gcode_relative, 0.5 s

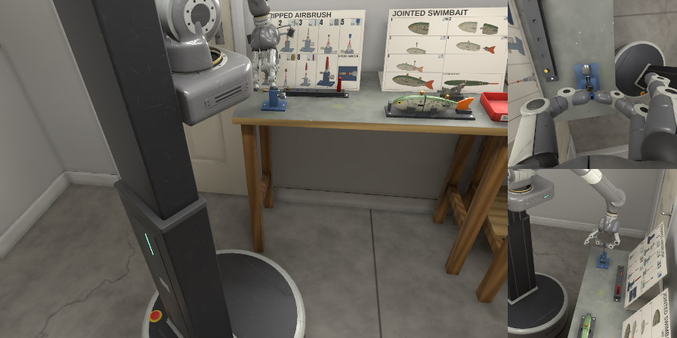R 508 209 945, 1 -20 -98, -89 -45 9, 5, tips 0 -16 157, 30 98 175, 0 12 160, -30 97 175. Base. Camera -343 -645 1471, 51 60 -62, 73 -68 -7

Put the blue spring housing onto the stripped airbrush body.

G91 G1 X-0.2 Y-0.4 Z18.0 A0.0 B0.0 C0.0 S0.0
M100 (thumb) 0.0 -3.5 1.8
M100 (index) 0.0 5.1 -2.0
M100 (middle) 0.0 4.2 2.2
M100 (ring) 0.0 5.2 -3.1
